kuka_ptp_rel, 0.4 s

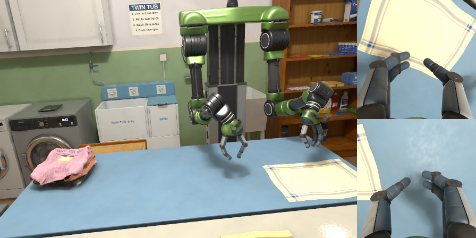R joints -2 5 116 39 -98 106, 526 -136 967, 25 0 -97, -9 -100 -2, 24, tips 0 -21 145, 12 19 146, -12 20 146. L joints 10 1 121 43 -98 109, 508 218 977, 25 0 -97, 32 -95 8, 28, tips 0 23 145, 12 -22 147, -12 -21 147. Torso joints 668. Base. Camera 1482 -430 1458, -95 7 -31, 9 99 -6

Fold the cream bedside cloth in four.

R: PTP_REL {A1 -4.64, A2 6.94, A3 -9.87, A4 -1.43, A5 2.94, A6 1.50}
R: GRIP(19.2)
R: SET_thumb({thumb_x 0.0, thumb_y -1.0, thumb_z 1.1})
R: SET_index({index_x 0.0, index_y 1.3, index_z 1.1})
R: SET_middle({middle_x 0.0, middle_y 1.2, middle_z 1.1})
L: PTP_REL {A1 -4.60, A2 -0.79, A3 0.12, A4 -0.04, A5 -0.85, A6 1.91}
L: GRIP(20.3)
L: SET_thumb({thumb_x 0.0, thumb_y -1.0, thumb_z -1.1})
